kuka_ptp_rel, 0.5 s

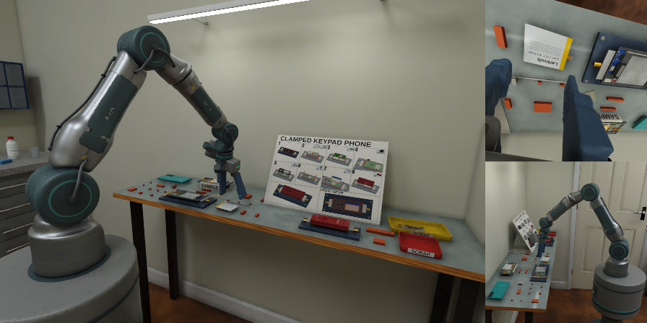R joints 17 28 107 14 39 -21, 566 -127 55, 16 11 -98, 12 98 13, 79. Torso joints 29. Base. Camera -332 -635 405, 88 42 -22, 43 -90 1

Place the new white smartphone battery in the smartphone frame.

PTP_REL {A1 0.10, A2 1.16, A3 0.42, A4 0.50, A5 -1.51, A6 -0.74}
